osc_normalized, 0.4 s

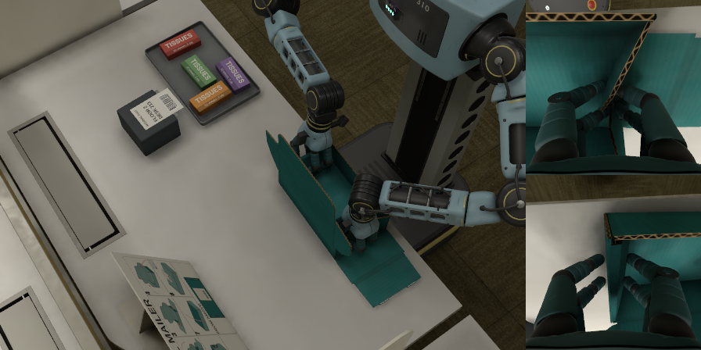R 371 9 785, 24 9 -97, 3 99 10, 28, tips 18 -19 132, 19 25 133, -19 21 131, -19 -19 131. L 391 228 764, -1 -1 -100, 6 100 -1, 0, tips 18 -1 127, 19 -16 128, -19 -7 126, -19 8 127. Base. Camera 948 686 2316, -27 -41 -87, -82 57 -2

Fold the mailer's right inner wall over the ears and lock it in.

[-0.001, -0.001, -0.016, -0.036, 0.000, -0.006, 0.80, 0.000, 0.006, 0.000, 0.000, -0.023, -0.010, 0.000, -0.007, 0.001, 0.000, 0.000, 0.000, 0.001, 0.002, -0.001, 0.000, 0.000, 0.000, 1.00, 0.000, 0.000, 0.000, 0.000, 0.000, 0.000, 0.000, 0.000, 0.000, 0.000, 0.000, 0.000, 0.000, 0.000, 0.000]
